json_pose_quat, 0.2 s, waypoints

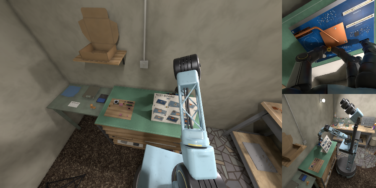R 810 -5 885, 0 1 -100, -34 -94 -1, 12, tips 0 -19 175, 30 106 170, 0 16 177, -30 106 170. Base. Head 15 48. Camera 16 224 1740, 65 17 -74, 26 -97 0
{"arm": {"position": [0.810, -0.005, 0.885], "rotation": [0.007, -0.985, 0.175, 0.001], "gripper": 0.012, "thumb": [0.000, -0.019, 0.175], "index": [0.030, 0.106, 0.170], "middle": [0.000, 0.016, 0.177], "ring": [-0.030, 0.106, 0.170]}, "base": [0.000, 0.000, 0.000], "head": [0.260, 0.836]}

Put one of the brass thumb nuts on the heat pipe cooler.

{"arm": {"position": [0.811, -0.005, 0.884], "rotation": [0.001, -0.938, 0.346, 0.001], "gripper": 0.000, "thumb": [0.000, -0.016, 0.175], "index": [0.030, 0.105, 0.171], "middle": [0.000, 0.013, 0.177], "ring": [-0.030, 0.106, 0.171]}, "base": [0.000, 0.000, 0.001]}
